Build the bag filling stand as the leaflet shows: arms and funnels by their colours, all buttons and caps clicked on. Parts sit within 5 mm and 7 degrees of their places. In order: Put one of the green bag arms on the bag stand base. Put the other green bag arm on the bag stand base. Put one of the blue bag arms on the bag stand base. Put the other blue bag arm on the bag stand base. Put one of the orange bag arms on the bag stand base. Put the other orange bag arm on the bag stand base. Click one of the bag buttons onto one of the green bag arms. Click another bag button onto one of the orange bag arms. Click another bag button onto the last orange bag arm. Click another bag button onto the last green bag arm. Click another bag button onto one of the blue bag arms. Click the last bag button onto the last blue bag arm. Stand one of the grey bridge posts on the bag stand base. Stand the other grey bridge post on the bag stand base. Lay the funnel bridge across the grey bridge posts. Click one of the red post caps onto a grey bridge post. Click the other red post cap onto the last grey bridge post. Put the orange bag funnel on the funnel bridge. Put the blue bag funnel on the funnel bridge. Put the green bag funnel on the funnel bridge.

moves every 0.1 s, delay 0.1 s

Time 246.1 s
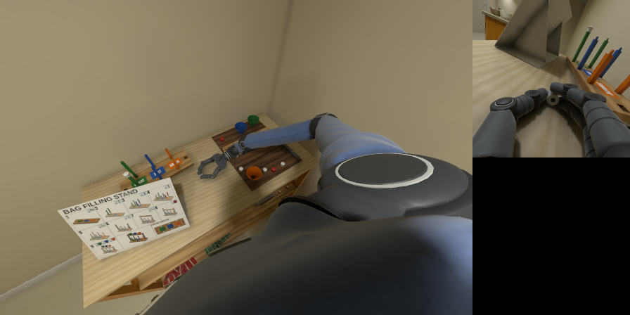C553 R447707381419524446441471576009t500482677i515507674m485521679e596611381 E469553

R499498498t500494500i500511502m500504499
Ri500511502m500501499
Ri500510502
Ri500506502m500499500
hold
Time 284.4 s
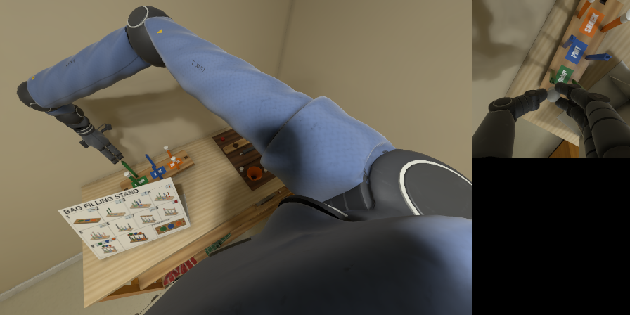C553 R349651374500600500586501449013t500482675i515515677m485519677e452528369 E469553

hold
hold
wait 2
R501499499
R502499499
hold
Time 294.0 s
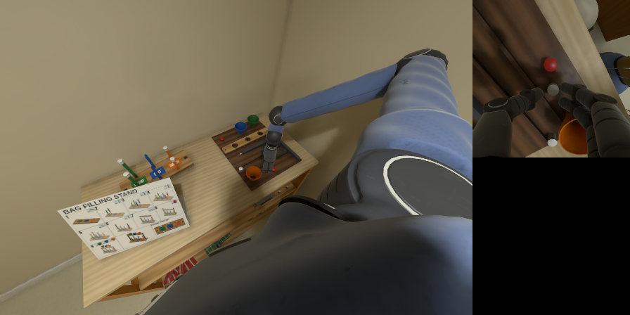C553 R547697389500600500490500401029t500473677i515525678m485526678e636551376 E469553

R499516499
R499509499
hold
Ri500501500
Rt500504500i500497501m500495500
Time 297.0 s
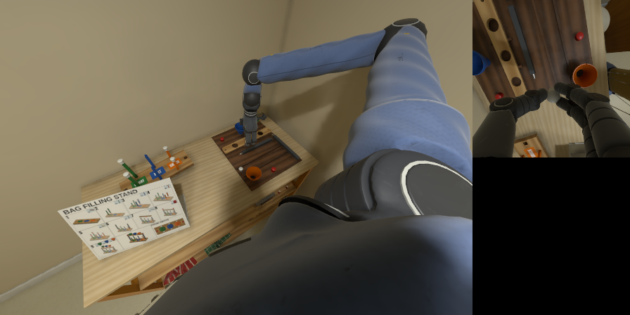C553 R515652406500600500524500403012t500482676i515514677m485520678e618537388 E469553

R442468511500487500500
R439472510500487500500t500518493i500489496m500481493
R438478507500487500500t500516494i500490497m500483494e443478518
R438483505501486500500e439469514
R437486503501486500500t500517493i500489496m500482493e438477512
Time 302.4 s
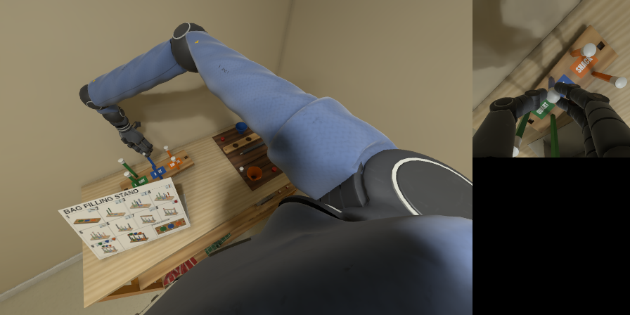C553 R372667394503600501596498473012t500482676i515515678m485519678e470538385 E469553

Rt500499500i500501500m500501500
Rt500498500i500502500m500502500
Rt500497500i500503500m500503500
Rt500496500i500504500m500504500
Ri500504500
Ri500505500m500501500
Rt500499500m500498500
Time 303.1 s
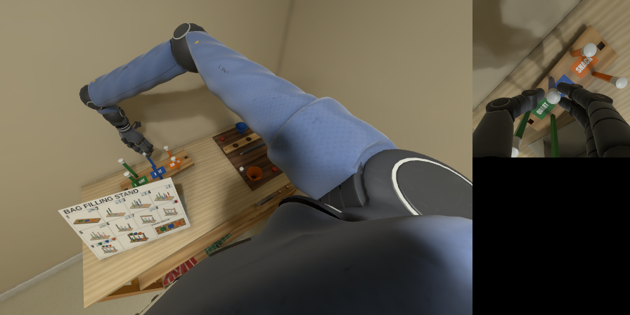C553 R372667394503600501596497473023t500477677i515520678m485525678e470539384 E469553

Rt500497500i500505500m500501500
R500498498m500501500
hold
hold
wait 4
R500485499e498491498
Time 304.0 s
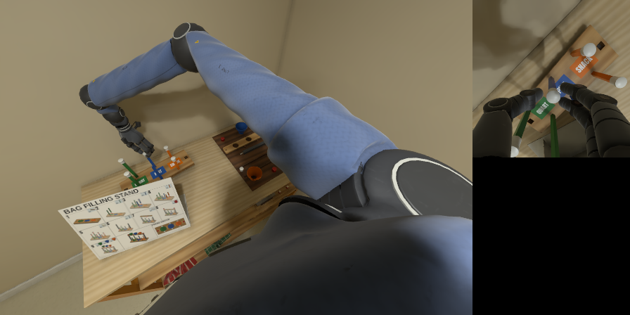C553 R372667394503600501596498473029t500473677i515525678m485525678e470538385 E469553

R503473503
R516470519500504500500
R532477534500510500500
R545484541500518500500
R554492537500523500500
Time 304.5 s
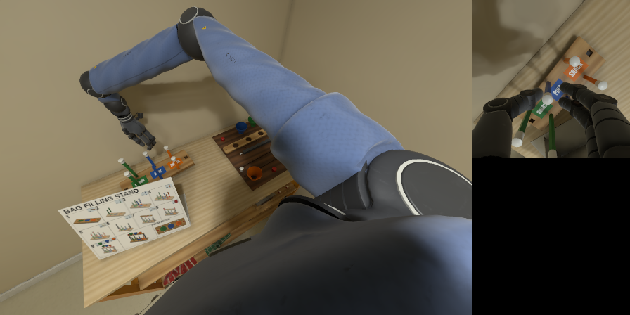C553 R379656402503600501594498467029t500473677i515525678m485525678e479531389 E469553

R560497526500526500500
R564497516501527500500e562504525
R566497507501527500500e561495520
R567497503500527500500e559487515
R567498500500527500500e562494513
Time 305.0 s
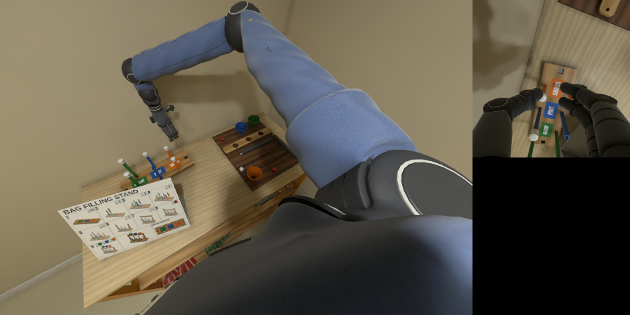C553 R411655415502600501569500428029t500473677i515525678m485525678e510530402 E469553

R567498499500527500500e564502511
R568501498499527500500e565507508
R567502496499527500500e566508505
R566505492500527499500e565511502
R565507490500527499500e562511498
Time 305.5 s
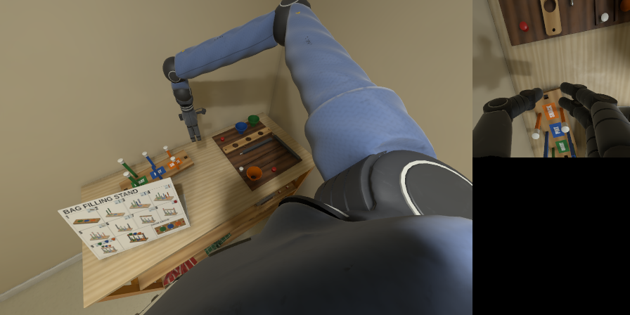C553 R447655415501600501525501403029t500473677i515525678m485525678e547529407 E469553

R564512486499527500500e563513495
R563515484499527500500
R560520480500527500500
R557527476500527499500
R552531472500527500500e548523487
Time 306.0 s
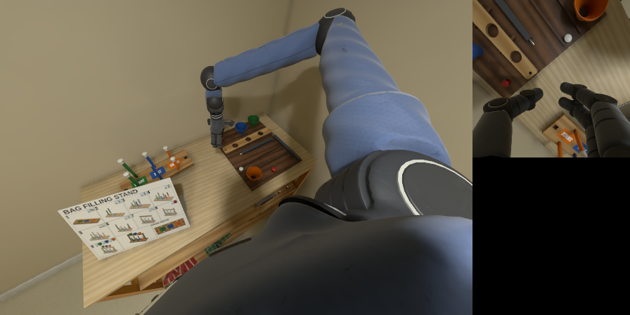C553 R481663407500600501475501403029t500473677i515525678m485525678e580536404 E469553

R547535470500526500500e543523487
R544538470499522500500e538525486
R538537474499516500500
R527537481500509500500e524528489
R514530490500504500500
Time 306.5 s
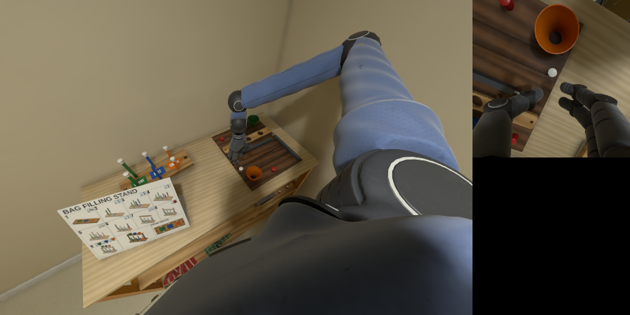C553 R506682393500600500437500422029t500473677i515525678m485525678e601548397 E469553

R505522495
R500514498
R500507498
R500502498
hold
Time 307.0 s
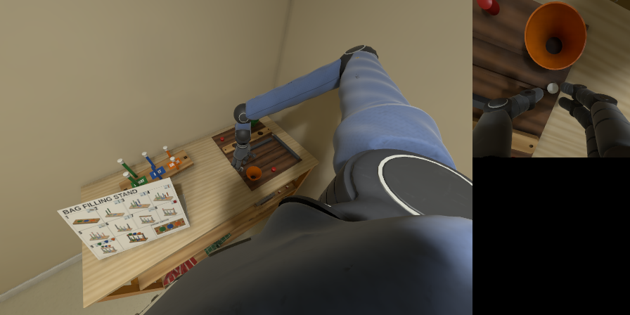C553 R510694390501600500434500424029t500473677i515525678m485525678e603555396 E469553

hold
hold
R499499499
hold
hold
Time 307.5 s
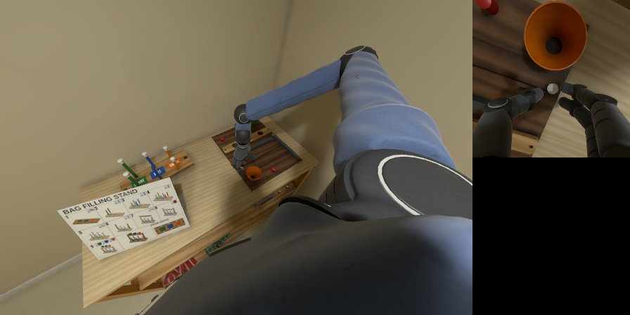C553 R509694390500600500435500424029t500473677i515525678m485525678e603556396 E469553

hold
R500507498
R501516498
R501520498
R500517498
R499509499
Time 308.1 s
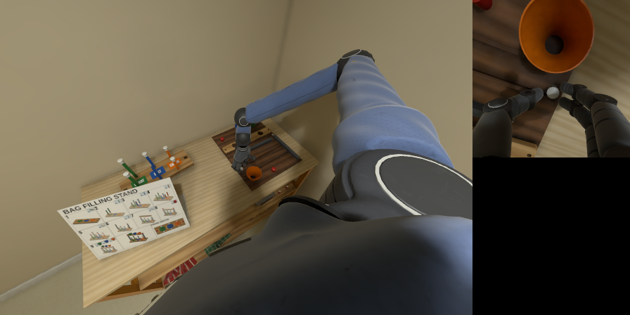C553 R510700390501600500435500424029t500473677i515525678m485525678e602559396 E469553

hold
hold
Rt500505500i500495500m500494500
hold
R500499498t500505500i500495500m500494500
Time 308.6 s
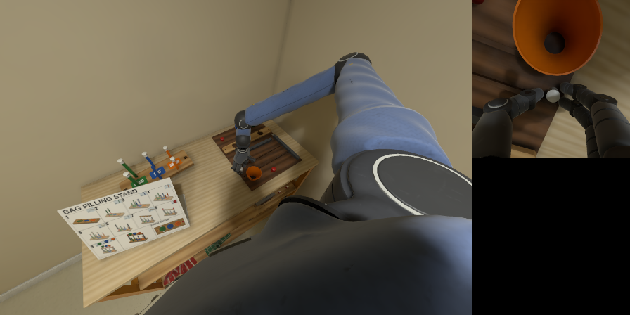C553 R510702390500600500434500424027t500475677i515525678m485524678e601560396 E469553

R500499498t500505500i500495500m500494500
Rt500501500i500495500m500499500
Rt500499500i500495500
Ri500495500
Rt500506498i500497499m500494498
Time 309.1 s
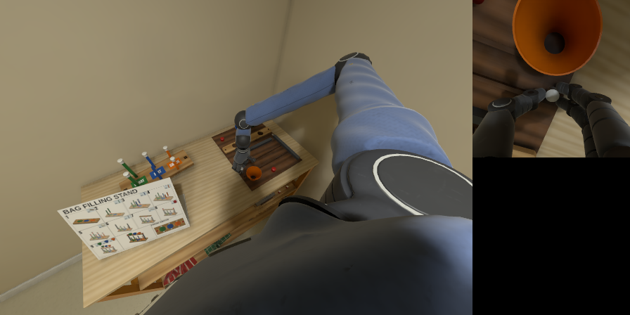C553 R510702390500600500435500424018t500478677i515517678m485520679e601560396 E469553

Rt500516495i500493497m500488496
Rt500520492i500489495m500485495
hold
Rt500517493i500489495m500484494
hold
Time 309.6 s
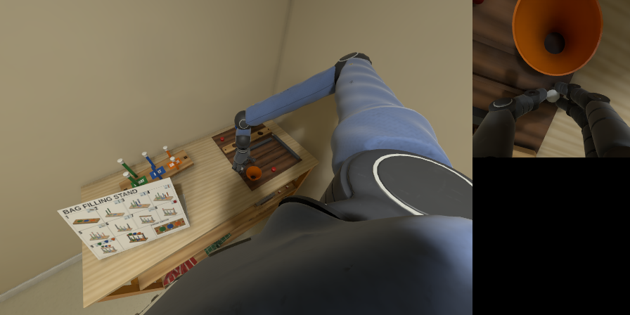C553 R510703390500600500435500424013t500481676i515515678m485519679e601560396 E469553

hold
R498486499
R492473498e500485502
R473467495500496500500t500517493i500488496m500483494
R454468491500491499500t500520492i500486495m500481493
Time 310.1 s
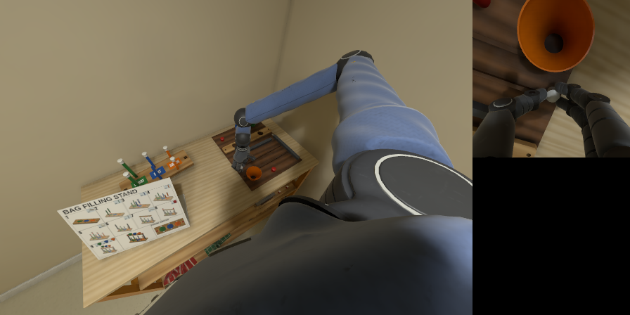C553 R508697390500600500434500424013t500481676i515515677m485519678e601558396 E469553

R442470489500485499500t500522490i500485493m500479491
R437471490500480500500t500523489i500484493m500478491e442488517
R437473489500477500500e440486515
R438473489500476500500e439484512
R439474488500476500500
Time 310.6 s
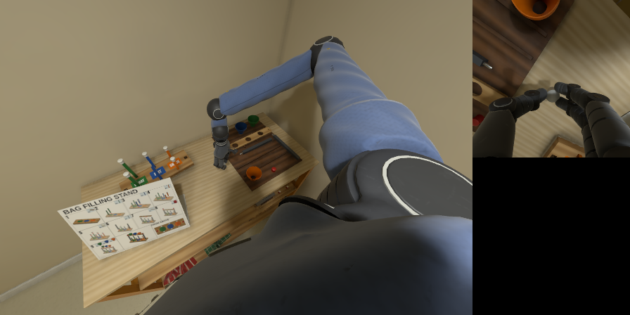C553 R476681385500600500464500407012t500482676i515515677m485519678e568549407 E469553

R437474489500477500500
R437476489500477500500
R436475489500476500500e440484500
R437476488500477500500e441482497
R436476488500477500500e439484493
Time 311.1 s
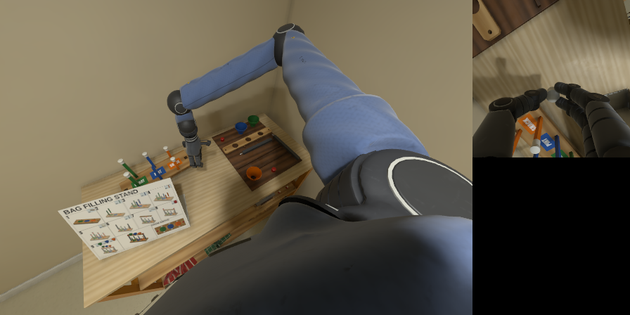C553 R446670381501600500502500400012t500482676i515515677m485519678e541543408 E469553

R436476489500476501500e442485490
R437477489501476501500e442485487
R437478489501477501500e444485485
R436479489500478501500
R437483488500481500500e443483478
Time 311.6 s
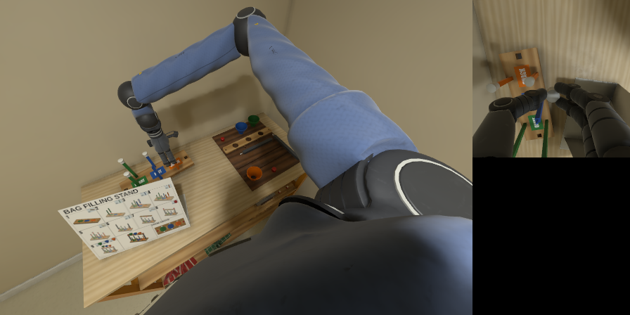C553 R412658376500600500545500411012t500482676i515515677m485519678e509533402 E469553

R442487489501486500500e444475474
R456500492501492501500e457489479
R474511495e476506489
R490516497500500501500
R499512499
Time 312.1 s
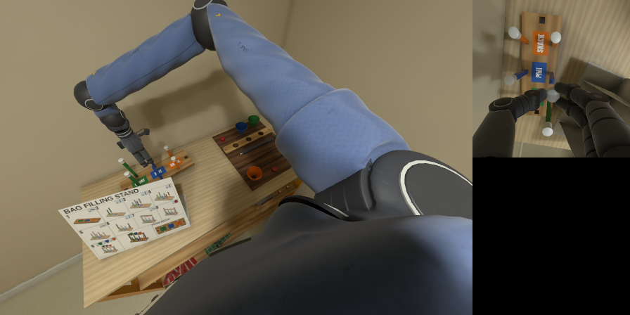C553 R387655372501600500563500423012t500482676i515515677m485519678e485526392 E469553

R501507499
R500503499
hold
hold
R500499498
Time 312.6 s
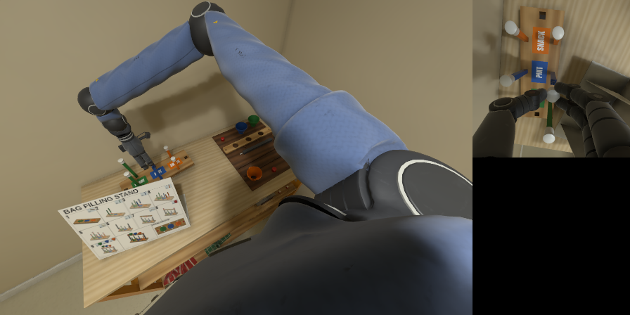C553 R386659372500600500563500422012t500482676i515515677m485519678e483529391 E469553

hold
hold
hold
hold
hold
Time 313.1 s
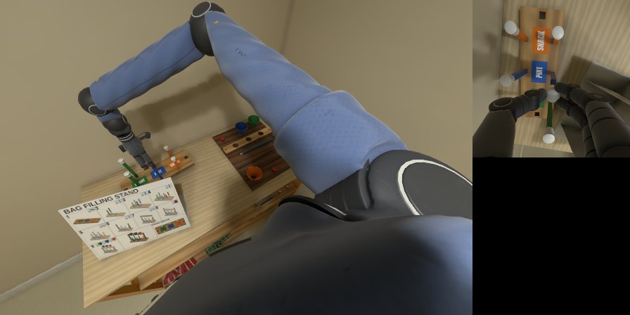C553 R386659372500600500563500422012t500482676i515515677m485519678e483529392 E469553

hold
R500500499
R502501500499500500500
R504502501498500500500
R504502502
R504502502499500500500t500522490i500485494m500477490
R504502502499500501500
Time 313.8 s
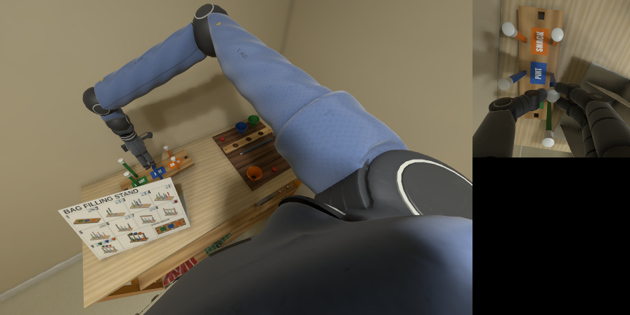C553 R388661373500600499563499422012t500482676i515515677m485519678e485531393 E469553

R503502501499500501500
R502502500499500500500
R500503499
R500504498
R500504498
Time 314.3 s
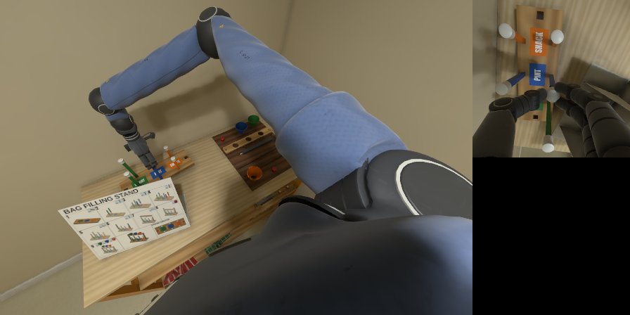C553 R389663374499600497563498423012t500482676i515515677m485518678e487532394 E469553

R500504498
R499504499
R500504499
R500504498
R500504498
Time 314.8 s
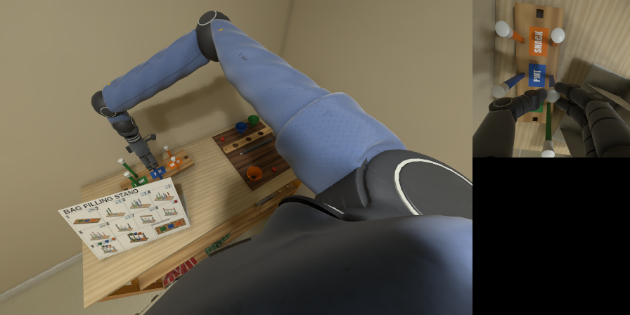C553 R389666374500600497563498423012t500482676i515515677m485518678e486534394 E469553

R499503498
hold
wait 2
Rt500511496i500492498m500488496
R500499499t500499500i500499500m500499500
Rt500499500i500501500m500501500
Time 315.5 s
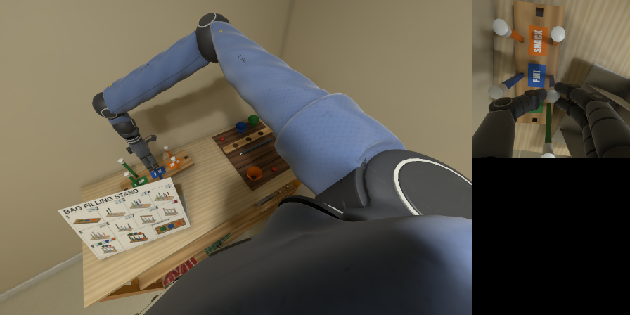C553 R389667374500600497563498423013t500481676i515515678m485519678e486535394 E469553

Rt500498500i500503500m500503500
R500499498t500498500i500504500m500504500
Rt500498500
Ri500503500
Rt500501500m500499500
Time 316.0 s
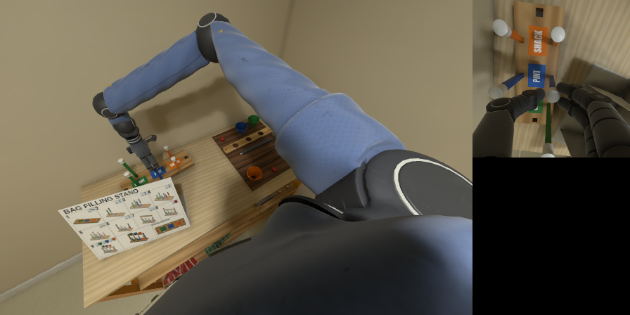C553 R389667374499600497563498423021t500477677i515519678m485523679e486535394 E469553

Rt500497500i500506500m500503500
Rt500496500
hold
hold
Rm500500499
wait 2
R502487499
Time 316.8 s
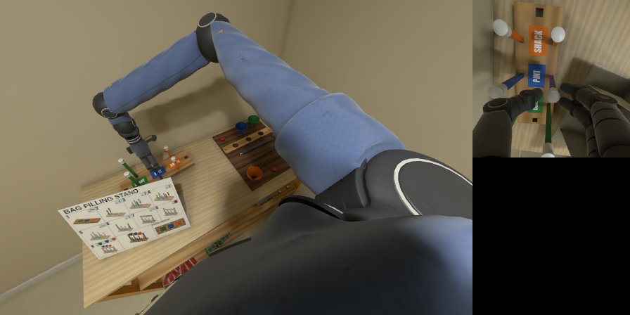C553 R389667374499600497563498423029t500473677i515525678m485525678e486535394 E469553

R508477502t500503500i500498500m500497500
R527481511500497500500t500504499
R547492520499494499500t500502500i500498500e540490516
R559500525498491499500t500505498i500497499m500497499e549493518
R561502527498488499500t500499500i500501500m500501500e553492517
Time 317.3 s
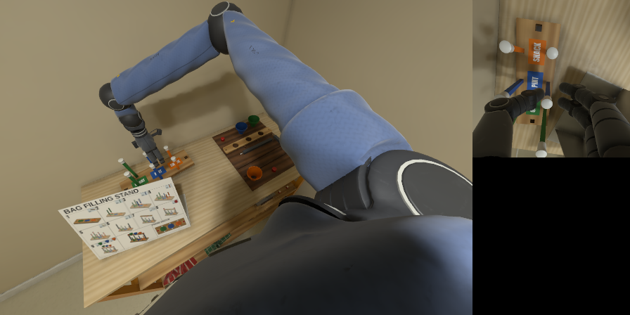C553 R403660380500600496568497426024t500476676i515523678m485523678e504529400 E469553

R561504526498486499500t500499501i500500501m500500501e551494514
R559504525498485499500t500498501i500500501m500501501e549494511
R560505525498485499500
R561505525498485499500
R561506526498485499500
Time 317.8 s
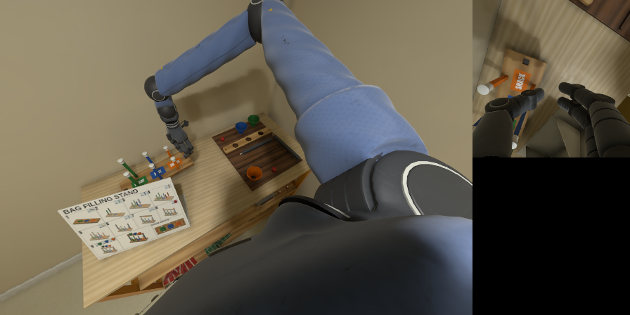C553 R432663393502600493583495445024t500476676i515523678m485523678e526525405 E469553

R561507526498485499500e546497503
R561506526498485499500e544495501
R560505526498485499500e550507501
R560506526498485499500e553516500
R561508526497485499500e550515498
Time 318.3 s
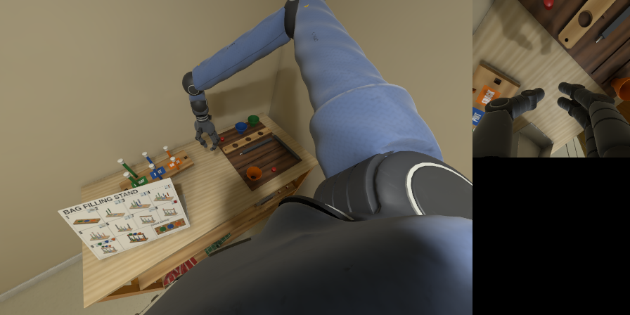C553 R465667407505599490595493470024t500476676i515522678m485523678e553525407 E469553

R560507526497486500500e549517496
R560507525498486500500e546514494
R560507525498485500500
R559506525498485500500
R560507526498485500500e537513491
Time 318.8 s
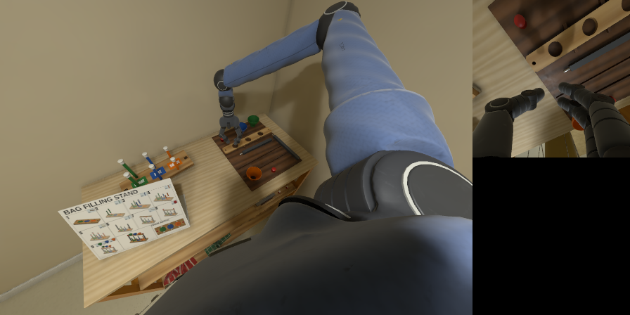C553 R498672421508599487600492497024t500476676i515522678m485523678e579531403 E469553

R560508526498485500500e536515490
R561508526497485500500e528510491
R559507526497485500500e523504492
R559507526498486500500
R559509525498486500500e522514492
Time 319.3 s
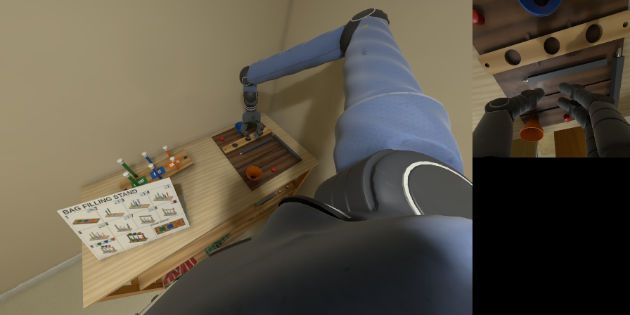C553 R530676436511598483597494525024t500476676i515522678m485523678e598534398 E469553

R560510525497485500500e520516493
R561511525497485501500e512511495
R557511525498488501500
R552512522499492500500
R538516515500495499500
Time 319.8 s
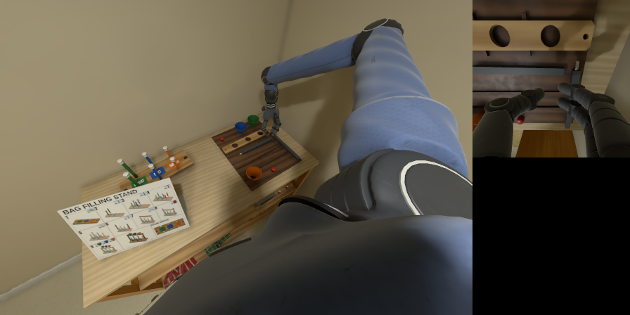C553 R562683450513597480587498549024t500476676i515522678m485523678e608539394 E469553

R524519509
R509516504
R502511500
R499505498
R500502497
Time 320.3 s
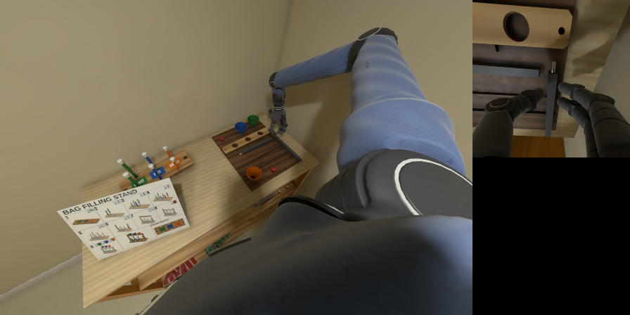C553 R574692455514597480585498553024t500476676i515522678m485523678e607544394 E469553

R499500498
hold
hold
hold
hold
R500498498
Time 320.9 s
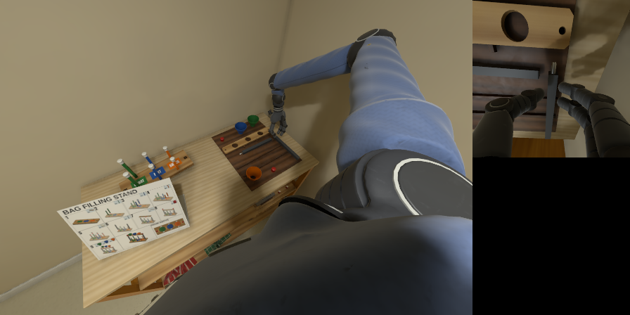C553 R574693455514597481585498553024t500476676i515522678m485523678e607544394 E469553

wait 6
R501507498499500501500
R502516497
R502520498499500501500e493524503
R501518499
R501511498
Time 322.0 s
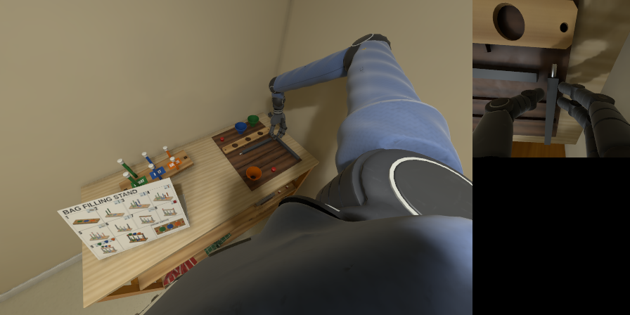C553 R575699454513597479585500553024t500476676i515522678m485523678e606549395 E469553

hold
hold
Rt500504500i500495500m500495500
Rt500505500
Ri500494500m500494500
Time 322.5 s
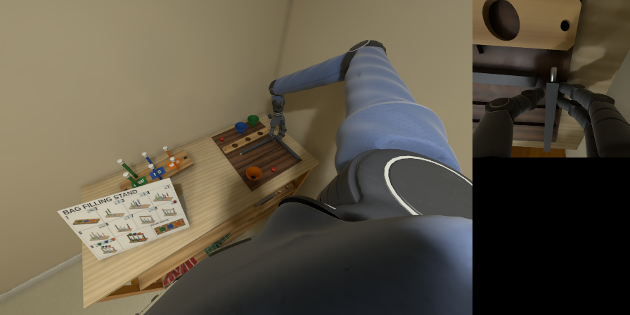C553 R575702454513597479585500553022t500477676i515522678m485522678e606551395 E469553

Rt500499500i500499500m500494500
Rt500508497i500493497m500494497
Rt500518493i500487495m500488495
Rt500525488i500482492m500483492
Rt500524489
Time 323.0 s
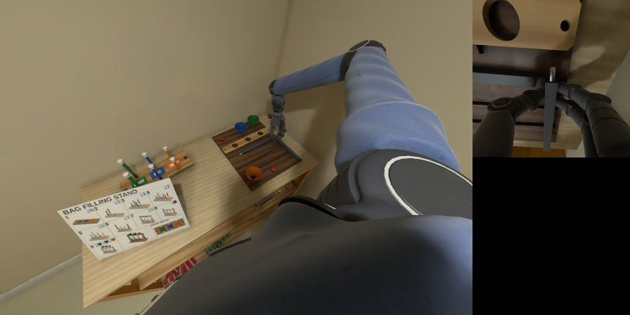C553 R575702454513597479585500553015t500480676i515517678m485517678e605551395 E469553

Ri500481493m500482493
hold
hold
R499495498
R499492498
R500488499
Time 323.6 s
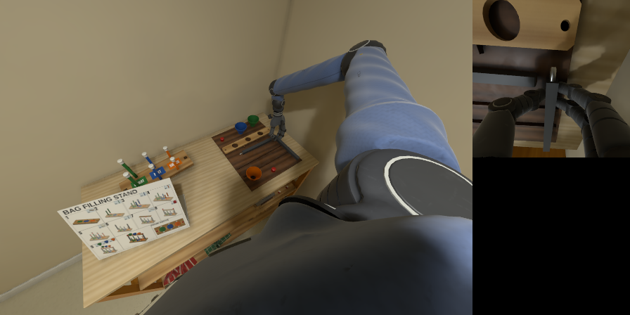C553 R575701454513597479585500553014t500481676i515517678m485518678e606551394 E469553

R500485499
R500486499
R500489498
R500494498
hold
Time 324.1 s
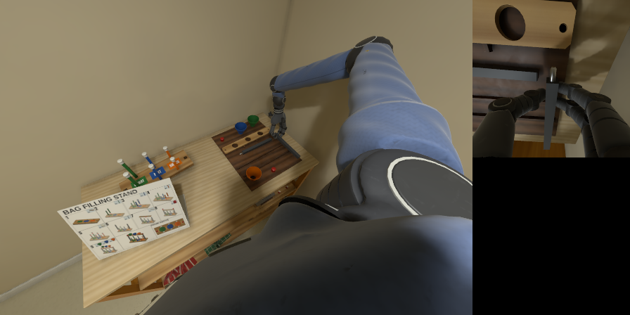C553 R575696454513597480585500553014t500481676i515517678m485518678e608548394 E469553

hold
hold
R500497498
hold
hold
